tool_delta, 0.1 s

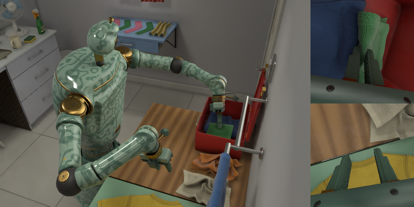R -1 875 715, 28 95 16, 90 -20 -39, 39. L 289 960 1041, 4 83 -56, -30 -53 -79, 9. Base. Camera 1026, -2 61 79, 100 4 0

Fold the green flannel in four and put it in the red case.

R500500500 L501500499502500500510 B500500500
